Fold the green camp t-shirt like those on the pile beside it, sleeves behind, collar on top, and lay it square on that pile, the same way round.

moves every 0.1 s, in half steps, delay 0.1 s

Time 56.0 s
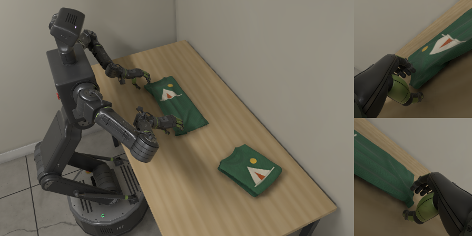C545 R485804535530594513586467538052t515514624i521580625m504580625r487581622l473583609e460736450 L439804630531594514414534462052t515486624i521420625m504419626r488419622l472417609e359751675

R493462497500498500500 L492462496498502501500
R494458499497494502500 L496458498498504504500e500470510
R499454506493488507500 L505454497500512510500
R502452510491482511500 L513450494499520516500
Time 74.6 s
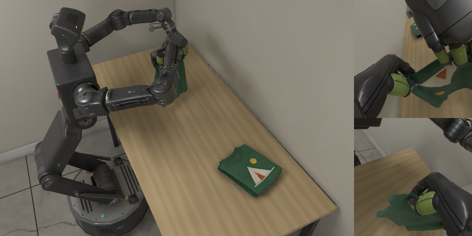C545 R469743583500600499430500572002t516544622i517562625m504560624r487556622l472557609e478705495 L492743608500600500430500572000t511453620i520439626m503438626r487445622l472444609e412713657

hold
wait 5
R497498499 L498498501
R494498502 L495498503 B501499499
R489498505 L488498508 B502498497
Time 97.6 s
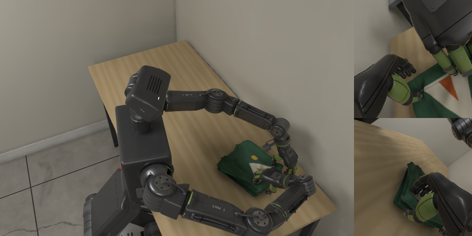C545 R579797441482597519433474570046t515517624i521577625m504578625r487578622l472580610e551740372 L603797466482597519433474570046t515484624i521423625m504422625r487422622l473420609e532736514

R500492500 L501488497
R498486501 L499482498
R498482501 L499476498
R497480499 L499472498500500500500e504480492
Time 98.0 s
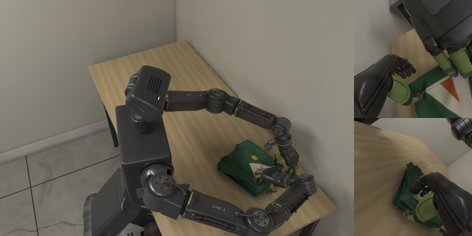C545 R580795440482597519433474570046t515516624i521577625m504578625r487578622l472580610e552739371 L603794465482597519433474570046t515484624i521423625m504422625r487422622l473420609e533735513

R497478499 L497468499
R500476500 L498468501
R498474501 L497466502
R497472499 L497466502
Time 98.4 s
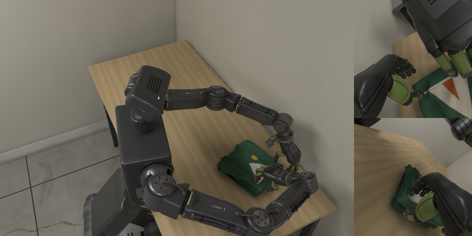C545 R580790440482597519433474570046t515516624i521577625m504578625r487578622l472580610e552738371 L604788465482597519433474570046t515484624i521423625m504422625r487422622l473420609e533731513

R498470497500502500500 L493464505
R499470498498506501500 L490464507
R497480499 L492476506
hold
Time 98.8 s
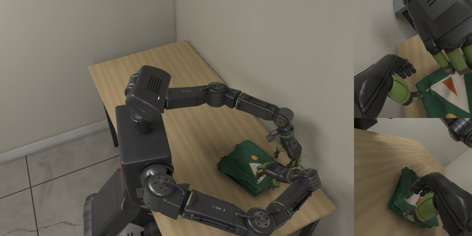C545 R580785440482597519435474572046t515516624i521577625m504578625r487578622l472580610e552735369 L603781465482597519433474570046t515484624i521423625m504422625r487422622l473420609e533727515

hold
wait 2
R497498502
L495498503
R497498502
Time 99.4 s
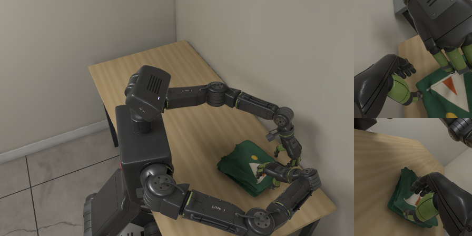C545 R580785440482597519435474572046t515516624i521577625m504578625r487578622l472580610e552735369 L603781465482597519433474570046t515484624i521423625m504422625r487422622l473420609e533727515

R497498502
hold
hold
R494484499497510499500t500497500i500502500m500502500r500502500l500502500e497486485 L487482509498498497500t500503500i500498500m500498500r500498500l500498500
R492470496496522498500t500495500i500505500m500504500r500504500l500504500 L478466518497498495500t500505500i500495500m500496500r500495500l500495500
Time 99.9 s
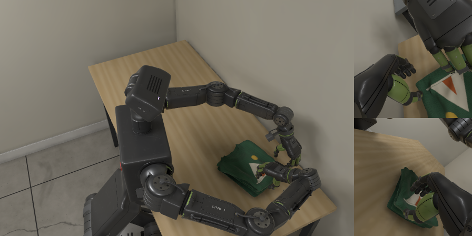C545 R580785440482597518435474572046t515516624i521577625m504578625r487578622l472580610e552735369 L603781466482597519433474570046t515484624i521423625m504422625r487422622l473420609e533727515

R490462492494528499500 L469458526497498495500m500496500l500496500
R486462490494528499500t500495500i500505500m500504500r500505500l500504500 L465460527495496496500t500505500i500495500m500495500r500495500l500496500
R484462487494528499500m500503500 L463460531495496496500e479480558
R483462485494528499500t500496500i500504500m500504500r500505500l500504500 L460462533496498498500t500504500i500496500m500496500r500496500l500496500
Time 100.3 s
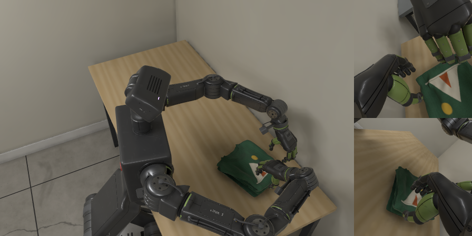C545 R579778438486598517449478583056t515512624i521583625m504582625r487583622l472585610e549730359 L597774470485598516431479569056t515489624i521417625m504418625r487417622l472415609e530724527

R480464485496530501500t500497500 L458464534496498498500
R479464483494530499500t500496500i500504500m500504500r500504500l501504499e473472453 L458466534495498496500t500504500i500496500m500496500r500496500l500496499
R477466482493530500500m500503500e472468456 L458470534495496496500
R477466482493530500500t500495500i500504500m500505500r500504500l500503499e472472459 L460472533495496496500t500505500i500496500m500496500r500496500l500497499
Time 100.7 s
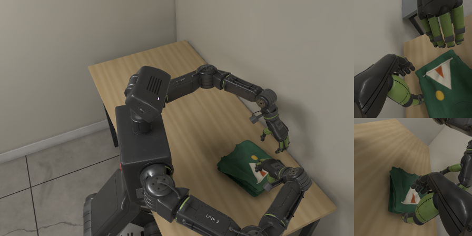C545 R575771434491598516469482593064t515507624i521587625m504586625r487588622l472590609e543725348 L589766477488598512429483568064t515493624i521413625m504414625r487413622l472410609e524720540

R477472482493530500500l500502499 L461476532498498497500
R480472482494530499500t500495500i500504500m500504500r500504500l500503499 L463472531497498495500t500505500i500496500m500496500r500496500l500495498
R479474480494530499500l500503499 L461474532495496496500l500497499
R478476479494528499500t500496500i500504500m500504500r500504500l499505498 L461476532495496496500t501504500i500496500m500495500r500496500l500496498
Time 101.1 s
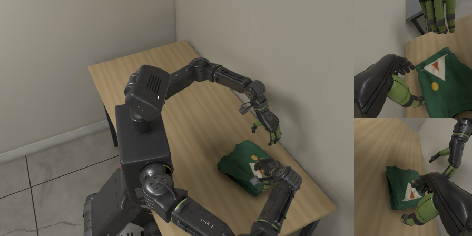C545 R571764430494599512491487599074t515502624i521591625m504591625r487592622l473591608e536720339 L581761483491599509427487567074t514498624i521409625m504409625r487408622l472407608e517719550

R478476479493528500500 L461478532498498497500
R478478479493528500500t500496500i500504500m500505500r501504500l500504498 L461480532498498497500t500504500i500496500m500495500r500496500l500496498
R478480479494526499500i500503500m500503500 L461480532496498498500t500503500
R478482479496526501500t500496500i500504500m500504500r500504500l500505498e471482479 L463482531496498498500t500504500i499496500m500496500r500495500l499494497
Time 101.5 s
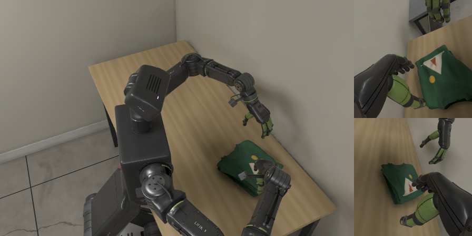C545 R567760425497600508513492599082t515498624i521595625m504596625r487596622l472595607e530716333 L573756490494600506425491566083t515502624i522405625m504404625r487404622l473406607e508718558

R479482480496524501500 L463486528496498498500
R479484480494524499500t500496500i500504500m500504500r500504500l499506497 L465486527498498497500t500504500i500496500m500496500r500496499l499494497
R479486480494522499500l499504498 L468486527498498497500
R481488479496520501500t500496499i500504499m500504500r500505499l499504498 L469490526496498498500t500504500i500496500m501496500r500496500l499493497
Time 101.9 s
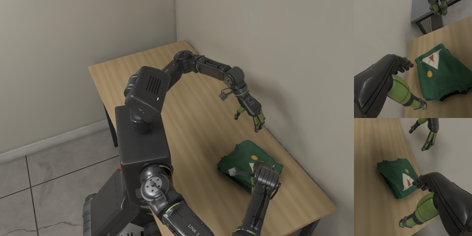C545 R563756420499600505531495595092t515493624i521600625m504600625r487600622l473599605e523713328 L566753496497600503424495565092t515507624i521400625m503400625r487399622l473403606e500719565

R483488483496518501500m500503500 L470492523496498498500
R483490485497516499500t501496499i500504499m500504500r500504500l500504498 L473492521t500504499i500497499m500496500r500496500l500495497
R483492485497516499500m500503500 L476494519499498498500
R485492486497514499500 L477494516
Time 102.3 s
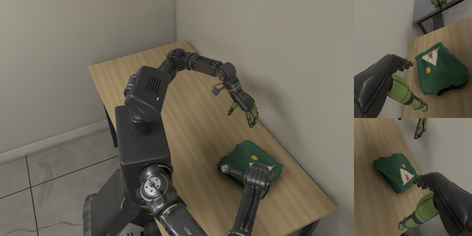C545 R560754416499600503544498590096t515489623i521605624m504604625r487605621l472603603e519713325 L560751501498600501423498563096t515511623i521397625m504396626r487395622l472397603e492719570

R488492486497512499500 L479496515499498498500e474492511
R490494490497508499500 L484496511499500498500e476494512
R492496496497504499500 L490496507499500498500
hold
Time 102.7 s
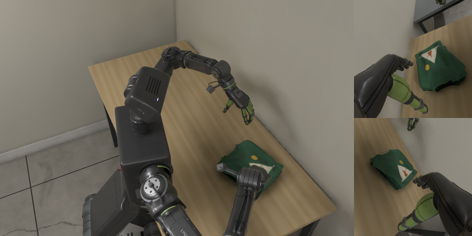C545 R557753413500600501552500585096t515487623i521606624m504606625r488606622l472604602e516713323 L556751504500600500422500563096t515513623i521396625m504394626r487394621l472396602e486719572

L498502501
hold
hold
hold
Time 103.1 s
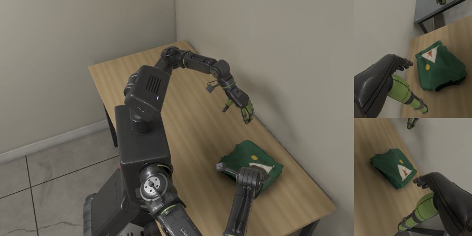C545 R557753413500600500553500585096t515487623i521606624m504606625r488606622l472604602e516713323 L556750504500600500422500563096t515513623i521396625m504394626r487394621l472396602e486719573

R497498499
R498498497
hold
R497498499
hold
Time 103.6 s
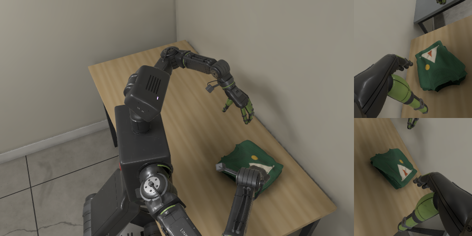C545 R557753413500600500552500585096t515487623i521606624m504606625r488606622l472604602e515713323 L556750504500600500422500563096t515513623i521396625m504394626r487394621l472396602e486719573

hold
hold
hold
hold
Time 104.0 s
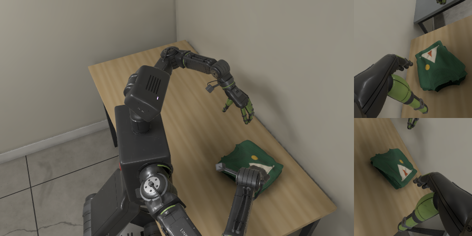C545 R557753413500600500552500585096t515487623i521606624m504606625r488606622l472604602e515713323 L556750504500600500422500563096t515513623i521396625m504394626r487394621l472396602e486719573

hold
hold
hold
hold
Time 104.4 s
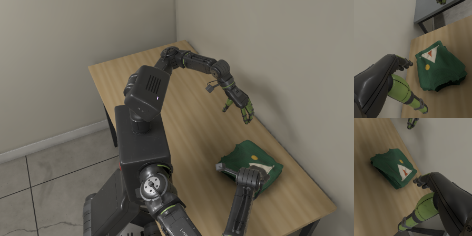C545 R557753413500600500552500585096t515487623i521606624m504606625r488606622l472604602e515713323 L556750504500600500422500563096t515513623i521396625m504394626r487394621l472396602e486719573

done
